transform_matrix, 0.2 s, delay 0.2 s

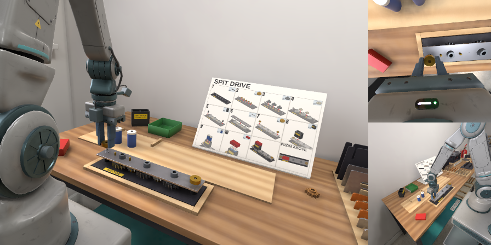R 391 146 929, 0 0 -100, 1 -100 0, 29. Base. Camera -69 -311 1220, 87 38 -32, 43 -90 9
matrix: 1.000 0.009 0.004 0.391 0.009 -1.000 -0.003 0.146 0.004 0.003 -1.000 0.929; gripper: 0.029
base: 0.000 0.000 0.000

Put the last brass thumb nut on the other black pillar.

matrix: 1.000 0.009 0.004 0.391 0.009 -1.000 -0.003 0.146 0.004 0.003 -1.000 0.925; gripper: 0.019
